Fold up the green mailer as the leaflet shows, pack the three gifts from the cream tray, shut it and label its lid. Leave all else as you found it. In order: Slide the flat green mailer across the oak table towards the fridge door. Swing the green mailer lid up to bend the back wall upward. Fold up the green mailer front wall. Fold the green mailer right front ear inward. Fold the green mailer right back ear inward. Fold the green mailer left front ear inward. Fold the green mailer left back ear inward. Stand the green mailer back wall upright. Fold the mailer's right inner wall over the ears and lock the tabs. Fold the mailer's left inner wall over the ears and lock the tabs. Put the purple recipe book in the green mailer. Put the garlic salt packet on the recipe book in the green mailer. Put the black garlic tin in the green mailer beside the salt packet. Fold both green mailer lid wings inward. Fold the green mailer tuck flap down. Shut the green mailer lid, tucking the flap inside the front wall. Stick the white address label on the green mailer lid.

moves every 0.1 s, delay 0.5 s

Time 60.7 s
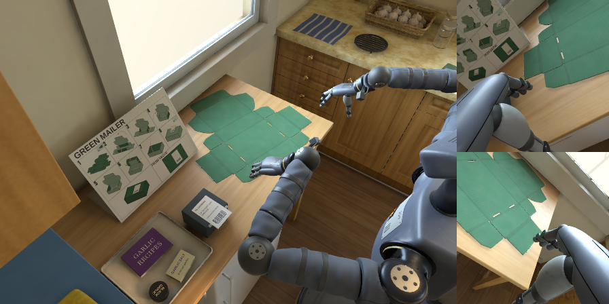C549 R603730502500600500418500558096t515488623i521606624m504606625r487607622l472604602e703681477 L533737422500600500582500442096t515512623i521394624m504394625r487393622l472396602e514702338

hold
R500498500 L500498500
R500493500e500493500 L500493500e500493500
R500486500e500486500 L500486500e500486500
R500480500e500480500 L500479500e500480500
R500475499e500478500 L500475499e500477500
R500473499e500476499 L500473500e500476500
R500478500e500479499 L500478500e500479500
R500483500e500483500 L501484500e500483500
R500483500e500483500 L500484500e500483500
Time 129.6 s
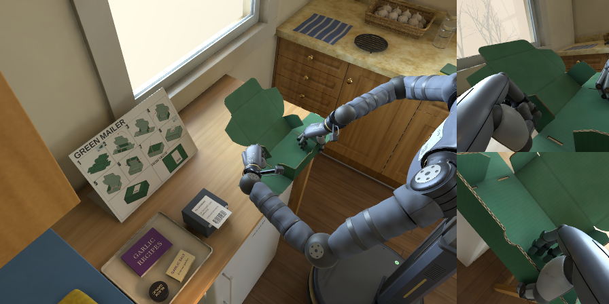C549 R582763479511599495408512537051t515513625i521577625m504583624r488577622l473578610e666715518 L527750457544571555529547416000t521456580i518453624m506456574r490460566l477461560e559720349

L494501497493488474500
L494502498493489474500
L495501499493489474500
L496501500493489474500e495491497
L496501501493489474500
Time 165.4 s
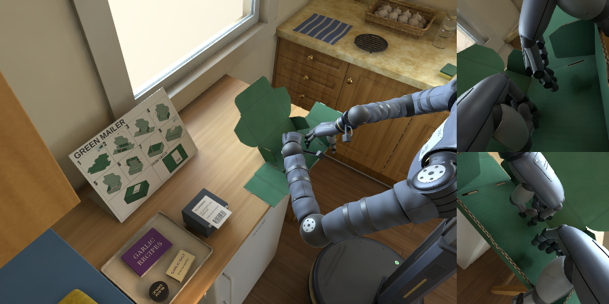C549 R588760477508600497408508538086t515496624i521597625m504597625r487598622l473596607e676729507 L564764479506596528480529406000t521456581i517452625m506457574r490460566l477461559e559721365

Rt500502501m500502501 L480473454514502495500
R500507501 L475482443517503493500i500501500
R499507501m500503501 L472487440519503492500
R498507502 L472491440520503492500
R497507504i500501500m500505501 L472495443521503493500
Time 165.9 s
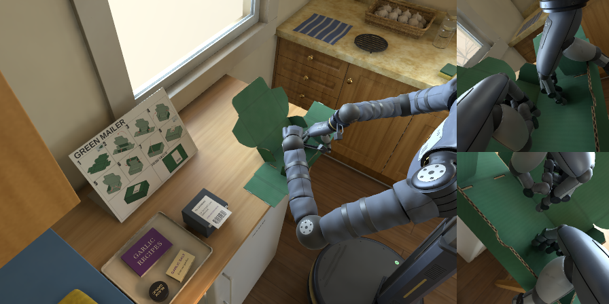C549 R586762479512599495408513538085t515496624i521597625m504595624r487598622l473596607e674729507 L561748473507595531479531407000t521456581i517451625m506457574r490460566l477461559e555715355

R497507504m500506501 L476513457522501494500
R497507504i499502500m499507501 L481533474523499495500
Ri499503500m499508501 L488546492521498497500
L493547503517497498500
Rm500509501 L497533506509498499500
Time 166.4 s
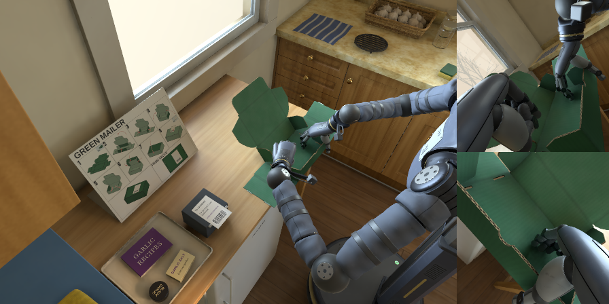C549 R586763479511599495408512538082t515497625i521595625m504593625r487598622l473596607e674729507 L549738444519579559481562424000t521456581i517453624m506457574r490460566l477461559e566716325

L499515503503499499500
Rm499511501 L498503501
Rt499501500i500501500m499511501
Ri501500500m499512501
Rt499501499i501499500
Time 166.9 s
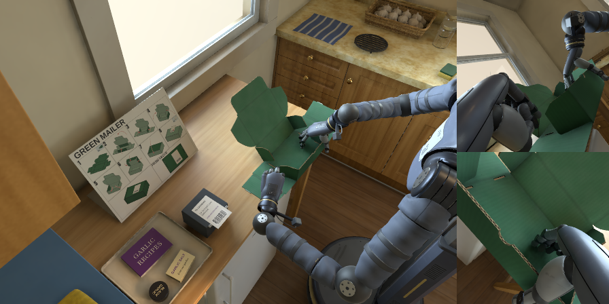C549 R585762480511599495408512538082t515497625i521597626m504594625r487598622l473596606e674729507 L543754436521552583487586450000t521456581i517453624m506457574r490460566l477461559e581733334

Rt500500499m499513501 L498502502
Ri500499500m499514501 L497503503
hold
Rm499515500
Rm499516500
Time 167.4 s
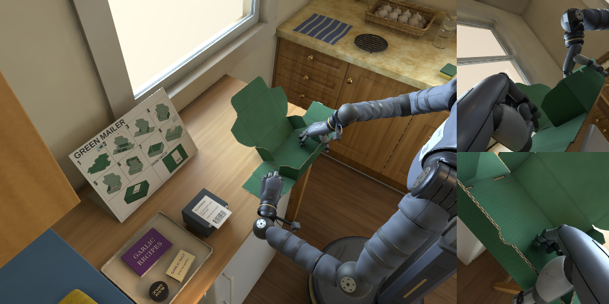C549 R585762480511599496408512538082t515498625i521598626m504594625r487598622l473596606e674729507 L543755436521551584487586451000t521456581i517453624m506457574r490460566l477461559e582733334

Rt500499501m499516499
Rm499517499 L499501503
R498508504 L503502512497501500500e495498503
R497508505m500514499 L508503524495503499500e491498508
R497508505m500509500r500498500l499500500 L508504528493505500500
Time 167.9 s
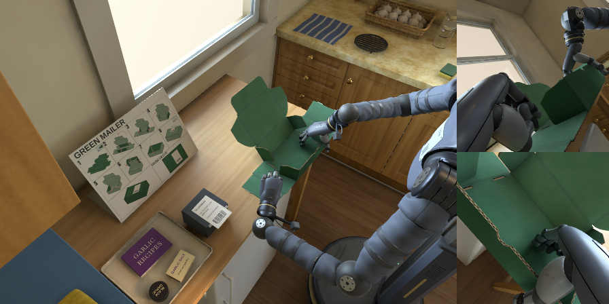C549 R585762480510599496408511538083t515497624i521597626m504594626r487598622l472596606e674729507 L542756436521551583487586451000t521456581i517453624m506457574r490460566l477461559e581734335

R497508505t500505501i500498500m500500501r500495500l500497501 L507505526492505500500
Rt500511502i500495501m500496501r500495500 L506505523490506501500
R499508503499500497500t500515501i500493501m500496500 L508506522488507501500
Rt500510501i500496501 L511505520488506502500
Rt500504500i500498500r500499500 L515505518488504502500
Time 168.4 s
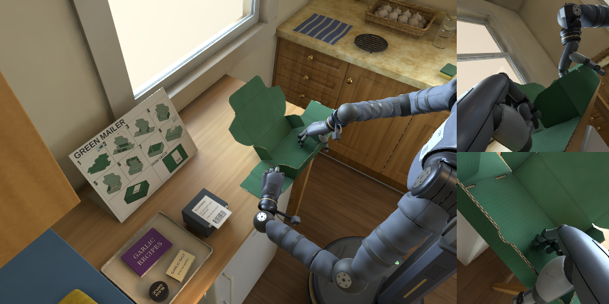C549 R584762481510599496408511538087t515496625i521597626m504599625r487597622l472596606e673728507 L545757444525556579485583446000t521456581i517453624m506457574r490460566l477461559e578733339

Rt500498500i500499500m499500501l499503499 L517505515489504501500
Rt500496500i500500499r500499500 L518505512490505500500i500498501e488492506
Rt500495500i500501500m499501501 L519505509491506499500
Rt500496499 L521505506492508499500
Rt500497499i500502500 L522504502493509498500
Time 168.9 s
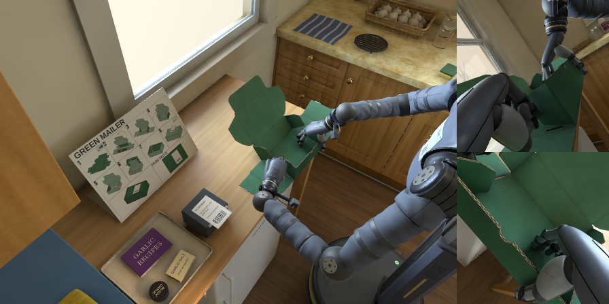C549 R583763481510599496408511537072t515507626i521593626m505595625r487592622l473590609e673728507 L552760454531571563477570433000t521456581i517453624m506457574r490460566l477461559e571730345

L520502499494508497500
Rt500498500 L512502498497505498500i499499500
Rm500502500 L503501500
L490499502503496501500i500501500
Rt500501500 L476498502507490502500t500499499
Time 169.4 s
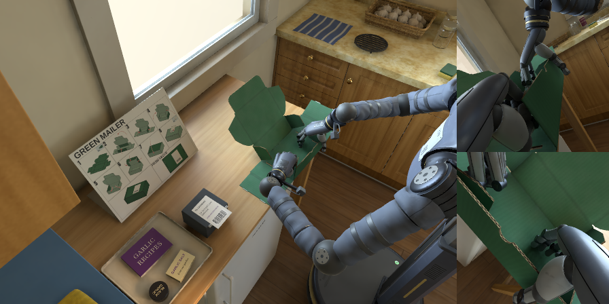C549 R583763481510599496408511537078t515500625i521593626m504595625r487592622l473591608e673728507 L563762457539579547468559426000t521456581i517452625m506457574r490460566l477461559e566727348

Ri500503500 L467496497510488502500i500503499
L466495490513489501500i500502500
L470494483516491500500
L475494476516492498500i500499500e516508485
L477489471508493497500e507497477
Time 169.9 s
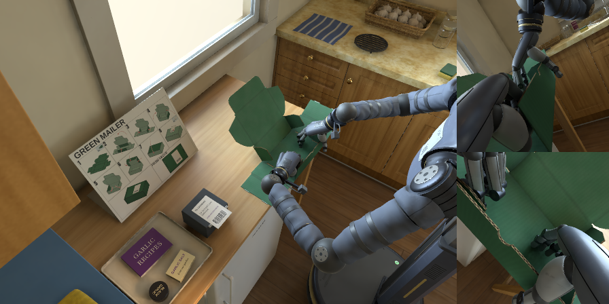C549 R583763481510599496408511537082t515497625i521594626m505595625r487592622l473591608e673728507 L561762457537578549470561426000t521456581i517451625m506457574r490460566l477461559e567727348

L476483469497493495500
R501507501 L474482479488493490500
L472485492483492484500
L470489504483491479500i500498501
L470494511484490477500
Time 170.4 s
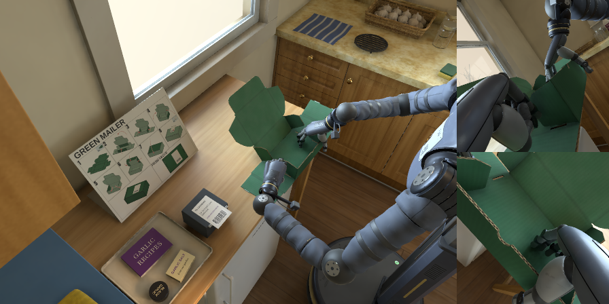C549 R583763481510599495408511537081t515497624i521593626m505595625r487592622l473591608e673728507 L546757447528564571483577438000t521456580i518454624m506457574r490460566l477461559e573730340

L472497514486490476500e478484516
L475498513487490476500
L479499510488490475500
L484499508489489475500
L487500506490489475500
